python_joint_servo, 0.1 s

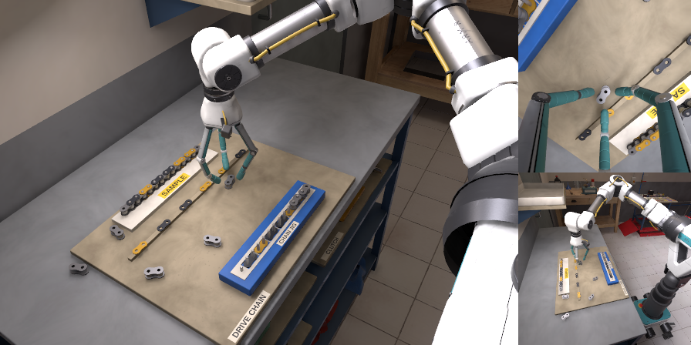R joints -51 133 49 108 107 -69 36, 588 -273 45, -1 0 -100, 97 25 -1, 41, tips 0 -27 199, 24 14 200, -23 13 200. Torso joints 276. Base. Camera 104 314 694, 43 -63 -65, -84 -54 -3
arm.servo_j([-0.895, 2.329, 0.849, 1.889, 1.873, -1.207, 0.629])
arm.gripper.move(0.041)
arm.move_thumb(0.000, -0.027, 0.199)
arm.move_index(0.024, 0.014, 0.200)
arm.move_middle(-0.023, 0.013, 0.200)
torso.move(0.276)
base.move(0.000, 0.000, 0.000)

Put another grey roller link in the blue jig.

arm.servo_j([-0.898, 2.331, 0.847, 1.887, 1.866, -1.201, 0.628])
arm.move_thumb(0.000, -0.028, 0.200)
arm.move_index(0.023, 0.014, 0.200)
arm.move_middle(-0.023, 0.014, 0.200)
